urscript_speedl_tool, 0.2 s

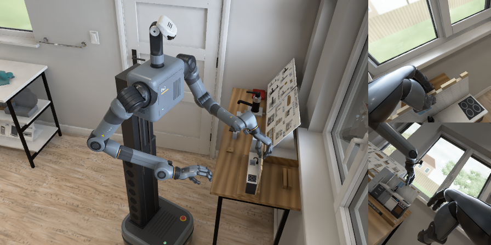R 120 1206 1116, 71 71 -1, 71 -71 -2, 63, tips 17 7 124, 27 86 125, 6 86 125, -16 86 121. L 444 1182 1264, -2 96 -28, -96 5 27, 2, tips 17 -35 123, 24 -54 125, 6 -54 124, -13 -53 120. Base. Camera 2240, 1 61 80, 100 -2 0

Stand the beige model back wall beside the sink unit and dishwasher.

speedl(in_tool([0.001, 0.001, 0.001, 0.00, 0.00, 0.00]), a=5) # right
rq_move(88) # right
set_thumb([0.000, 0.000, 0.000]) # right
set_index([0.000, 0.000, 0.000]) # right
set_middle([0.000, 0.000, 0.000]) # right
set_ring([0.000, 0.000, 0.000]) # right
speedl(in_tool([-0.002, 0.000, 0.019, 0.00, 0.00, 0.00]), a=5) # left
rq_move(255) # left
set_thumb([0.000, 0.000, 0.000]) # left
set_index([0.000, 0.000, 0.000]) # left
set_middle([0.000, 0.000, 0.000]) # left
set_ring([0.000, 0.000, 0.000]) # left
set_base([0.000, 0.000, 0.00])
